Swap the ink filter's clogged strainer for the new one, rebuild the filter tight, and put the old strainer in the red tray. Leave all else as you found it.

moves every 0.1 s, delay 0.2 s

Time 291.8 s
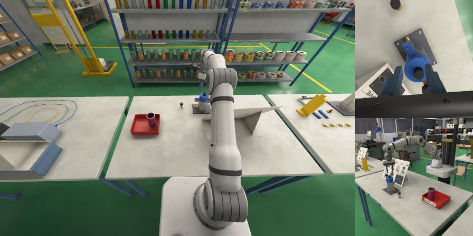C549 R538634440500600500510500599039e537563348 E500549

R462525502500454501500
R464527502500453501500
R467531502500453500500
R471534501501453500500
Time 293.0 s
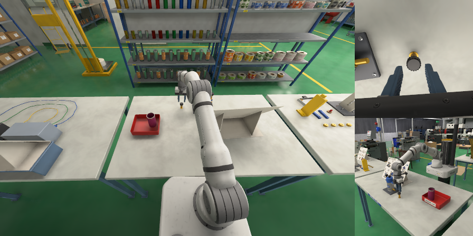C549 R510666441500600499400500506039e522579354 E500549

R500501500
R500506500
R500513500
R500517501
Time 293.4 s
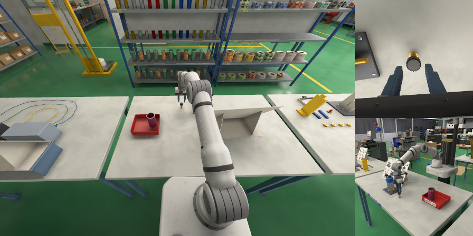C549 R510667442500600500400500506039e522579355 E500549

R500516500
R500510500
R500505499
R500502500
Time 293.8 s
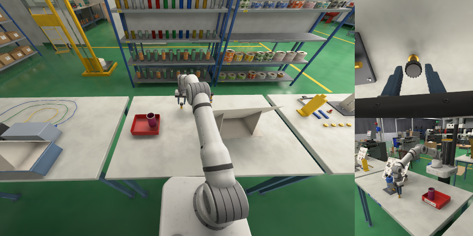C549 R510674442500600500400500506039e522583356 E500549

hold
hold
R500500499501499500461
hold
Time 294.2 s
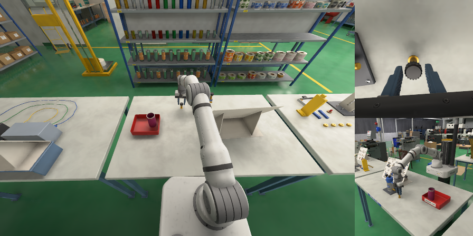C549 R510674442500600500400500506039e522583356 E500549

R500499500500500500500
hold
hold
hold
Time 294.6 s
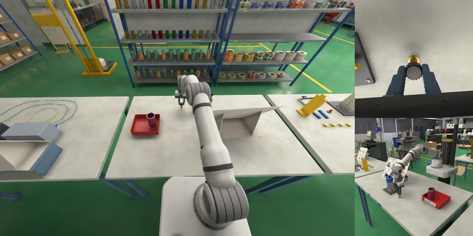C549 R510674442500600500400500505027e522583356 E500549

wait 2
R500490499500493500500
R500480499500483500500
R501473500500469500500
R503470500500458500500
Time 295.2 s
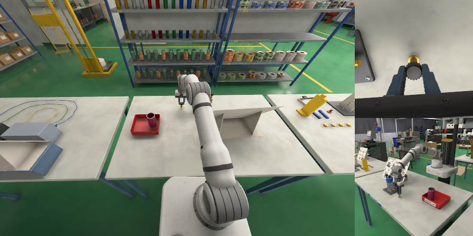C549 R510669442500600500401500488027e522580355 E500549

R506470499500452500500
R509470499501450500500
R512472498501449500500
R515472498500450499500
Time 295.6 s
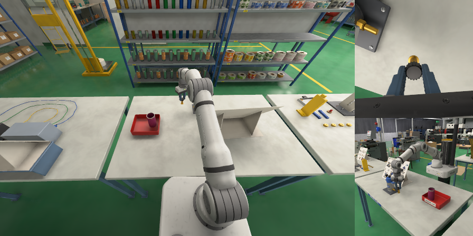C549 R512658441500600500426500433027e524574353 E500549

R518475497500450499500
R520477497500450500500
R523479497500450500500
R525480497500450500500
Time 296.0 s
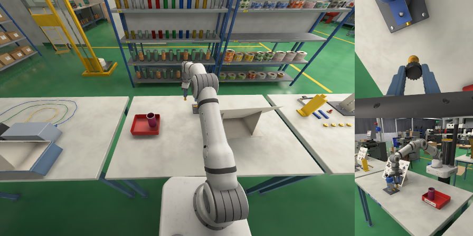C549 R521646440500600500501500400027e527568350 E500549

R525483496500450500500
R526485496500450500500
R528489496501450500500
R528492496501452500500
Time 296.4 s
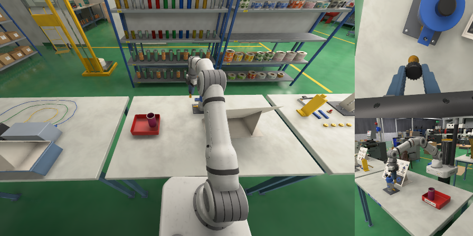C549 R532639439500600500568500427027e533563348 E500549

R522499496500460500500
R514503498500471500500
R506504499500484500500
hold
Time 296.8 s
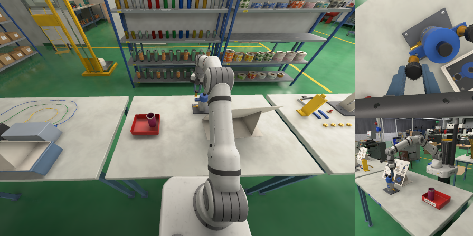C549 R539639437500600500595500468027e537561347 E500549

hold
R500500500
hold
R500503500
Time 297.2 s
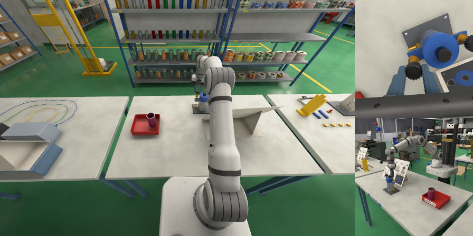C549 R540640437500600500596500473027e538561347 E500549

R500505499
R500507499
R501507500
R501507500
